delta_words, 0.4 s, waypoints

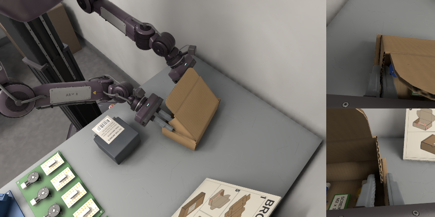R 18 662 355, 82 28 -50, -52 0 -86, 17. L 120 655 518, 61 70 -37, -50 -1 -86, 2. Base. Camera 749, -1 84 54, 100 2 0

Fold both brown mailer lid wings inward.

R right 1 down 1 tipaway 0 close 17 L down 2 tipleft 1 close 2
